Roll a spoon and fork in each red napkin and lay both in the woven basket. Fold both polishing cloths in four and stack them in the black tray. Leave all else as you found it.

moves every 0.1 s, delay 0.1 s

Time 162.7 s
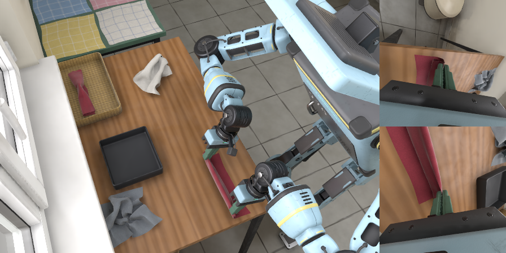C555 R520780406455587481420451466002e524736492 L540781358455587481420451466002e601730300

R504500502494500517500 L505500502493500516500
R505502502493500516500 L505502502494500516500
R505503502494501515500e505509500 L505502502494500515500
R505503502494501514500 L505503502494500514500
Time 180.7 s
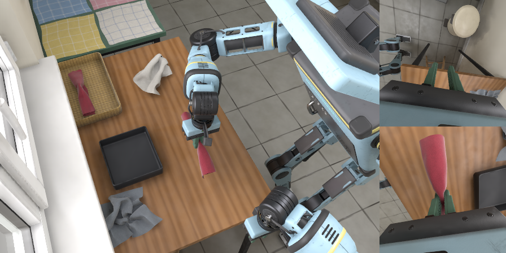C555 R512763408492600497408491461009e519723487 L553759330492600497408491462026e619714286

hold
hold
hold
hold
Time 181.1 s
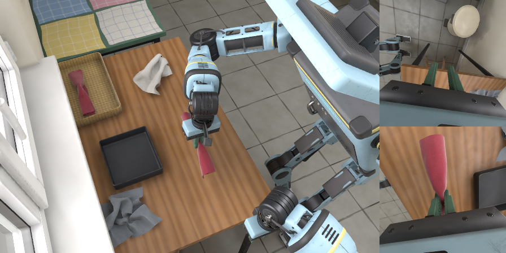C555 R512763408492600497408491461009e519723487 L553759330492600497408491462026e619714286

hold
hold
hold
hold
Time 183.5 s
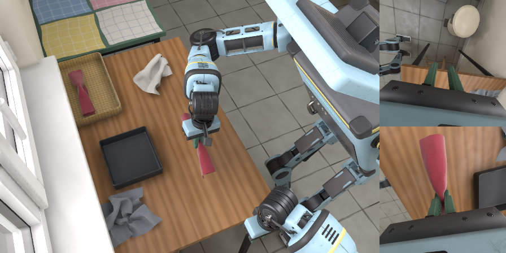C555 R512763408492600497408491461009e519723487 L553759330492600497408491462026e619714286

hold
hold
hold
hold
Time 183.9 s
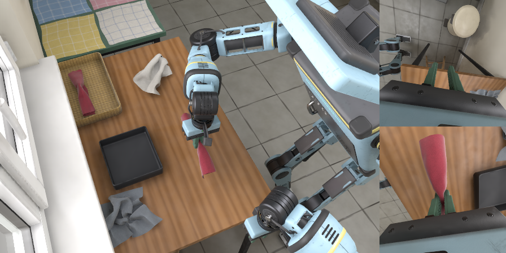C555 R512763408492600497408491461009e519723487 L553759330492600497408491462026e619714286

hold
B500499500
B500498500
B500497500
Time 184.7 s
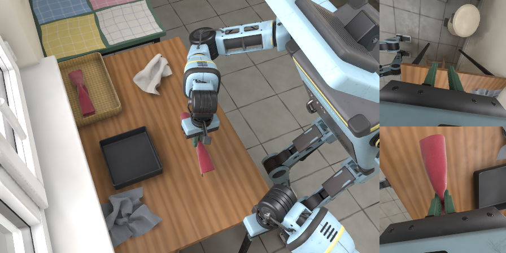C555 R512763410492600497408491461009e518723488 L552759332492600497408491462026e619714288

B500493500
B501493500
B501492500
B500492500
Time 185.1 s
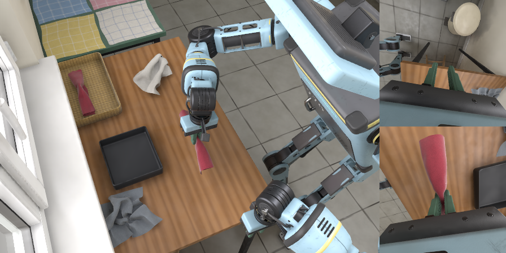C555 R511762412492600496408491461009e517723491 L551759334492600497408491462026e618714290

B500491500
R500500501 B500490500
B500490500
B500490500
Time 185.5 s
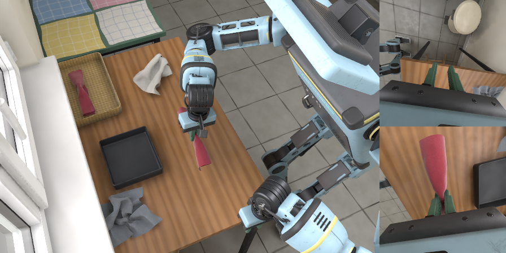C555 R509762416492600497408491461009e515723495 L550759338492600497408491462026e616714294

B501490500
L500500500 B501489500
B500489500
R500500500 B500489500
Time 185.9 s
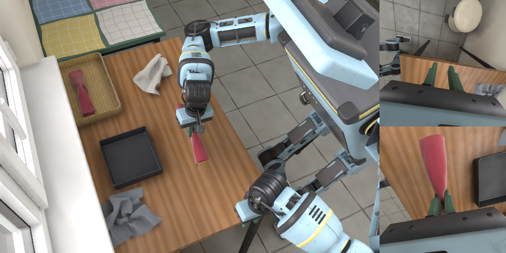C555 R507763420492600497408491461009e514723499 L548759342492600497408491462026e614714298

B500489500
B500489500
B501489500
B501490500
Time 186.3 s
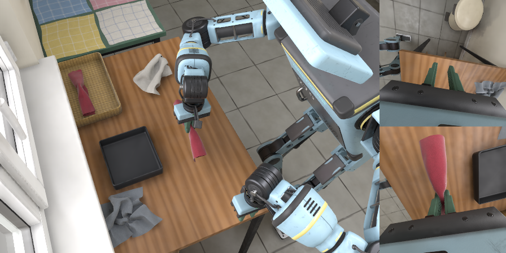C555 R505763424492600497408491461009e512723503 L546759346492600497408491462026e612714302

B500490500
B500490499
B500490499
B500491500
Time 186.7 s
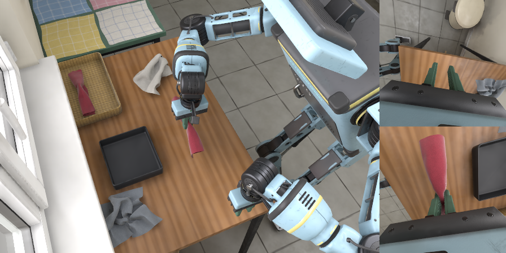C555 R503763428492600497408491461009e510723507 L544759350492600497408491462026e610714306

B500492501
B501492500
B501493500
B500493500
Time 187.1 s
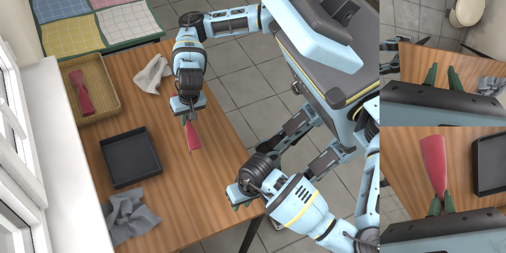C555 R502763431492600497408491461009e508723510 L542759354492600497408491462026e609714309

B500494500
B500495500
B500496500
B500497500
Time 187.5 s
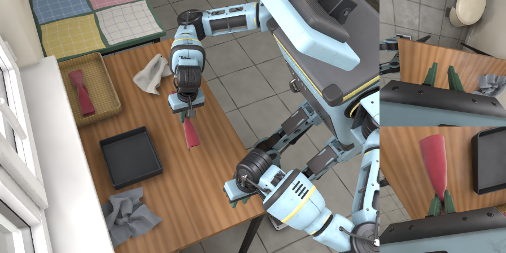C555 R501763434492600496408491461009e507723513 L541759356492600497408491462026e608714312

B500498500
B500498500
hold
hold
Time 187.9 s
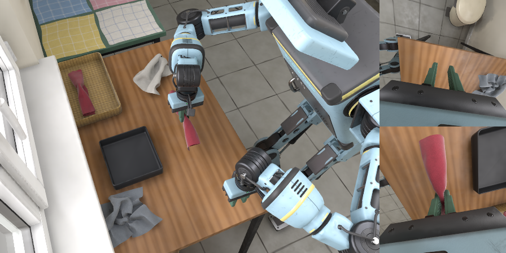C555 R500763435492600497408491461009e507723514 L541759357492600497408491462026e607714313

B500499500
B500497500
B500496500
B500495500
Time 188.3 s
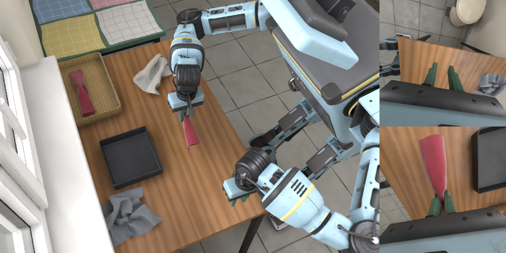C555 R500763435492600497408491461009e507723514 L541759357492600497408491462026e607714313

B500494500
B500493500
B501492500
B501491500
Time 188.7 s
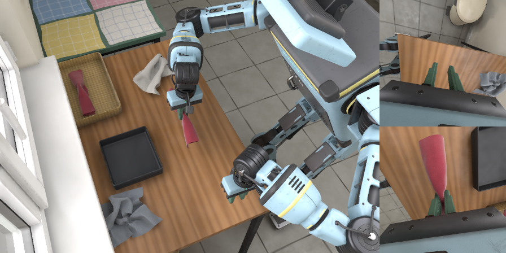C555 R499763438492600497408491461009e506723517 L540759360492600497408491462026e606714316

B500491500
B500491500
B500490500
B500489500
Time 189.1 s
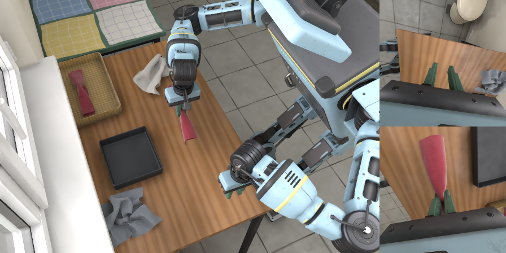C555 R497763441492600497408491461009e504723520 L538759363492600497408491462026e604714319

B500489500
B501489500
B501490500
B500490500
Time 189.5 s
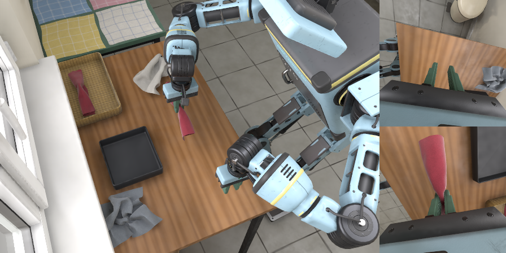C555 R495763446492600496408491461009e502723524 L536759368492600497408491462026e602714323

B500490499
B500490499
B500491500
B500492501
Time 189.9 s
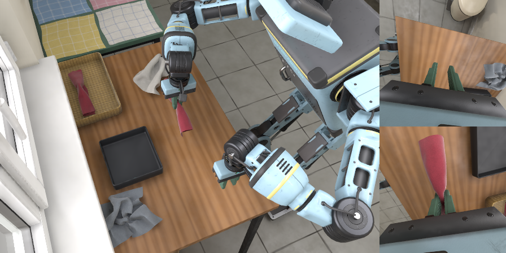C555 R494763450492600497408491461009e500723529 L534759372492600497408491462026e600714327

B501493500
B501494500
B500495500
B500496500
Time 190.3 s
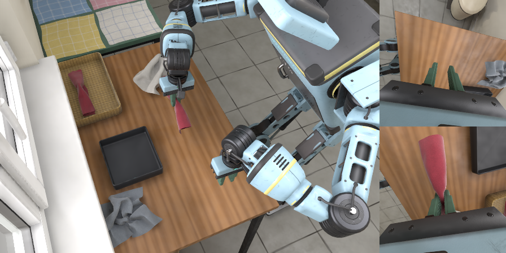C555 R492763452492600497408491461009e499723531 L533759374492600497408491462026e599714330

B500497500
hold
B500499500
hold
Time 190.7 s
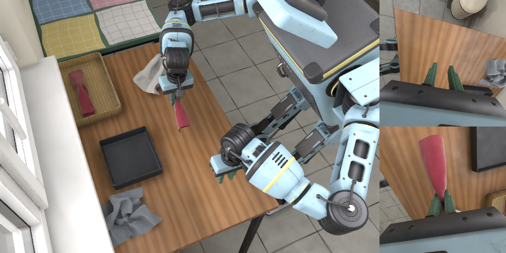C555 R492763454492600496408491461009e498723532 L532759376492600497408491462026e599714331

B501498500
B503496500
B504495500
B504494500
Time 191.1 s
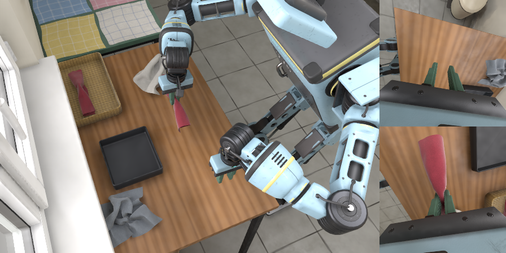C555 R491762454492600497408491461009e498723533 L532759376492600497408491462026e598714332

B504494500
B505493500
B506492500
B506492500
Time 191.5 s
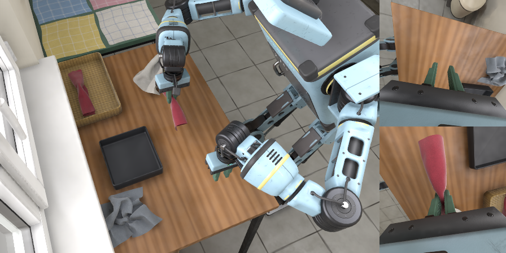C555 R488762456492600497408491461009e495723535 L529759378492600497408491462026e595714334

B506492500
B506492500
B506491500
B505492500
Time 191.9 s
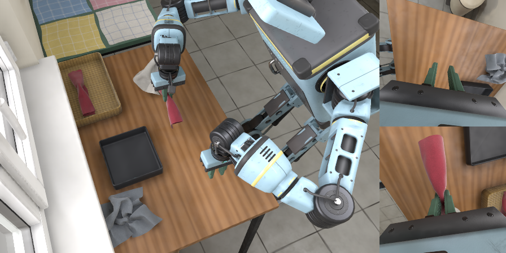C555 R484763458492600497408491461009e491723537 L525759380492600497408491462026e591714336

B505493501
B505494501
B504495500
B503496500
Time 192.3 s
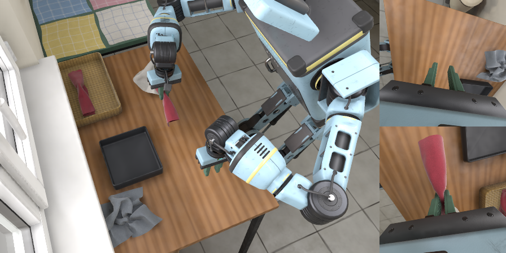C555 R481763460492600496408491461009e488723539 L522759382492600497408491462026e588714338

B502497500
hold
hold
B501498500
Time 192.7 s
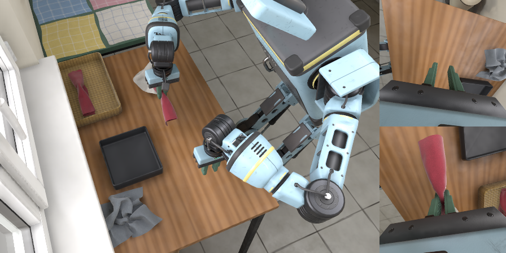C555 R480763461492600496408491461009e486723540 L520759383492600497408491462026e587714339

B503496500
B505494500
B505493500
B505492500
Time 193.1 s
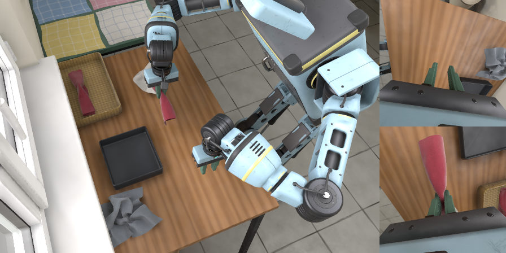C555 R478763462492600497408491461009e485723540 L519759384492600497408491462026e585714340

B505493500
B505494500
B503495500
hold
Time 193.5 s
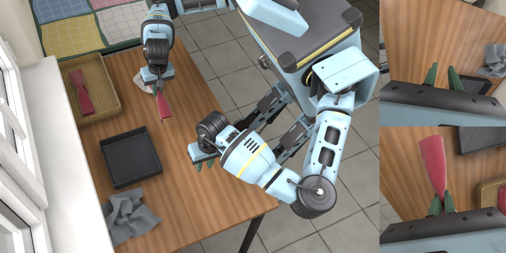C555 R475763464492600496408491461009e482723542 L516759386492600497408491462026e582714342

hold
hold
hold
hold
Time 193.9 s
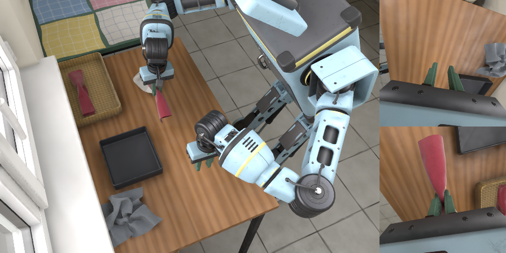C555 R475763464492600497408491461009e481723543 L515759386492600497408491462026e582714342

hold
hold
hold
hold
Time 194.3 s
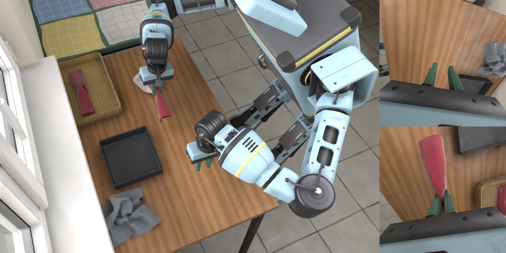C555 R474763464492600497408491461009e481723543 L515759386492600497408491462026e582714342

hold
hold
hold
hold
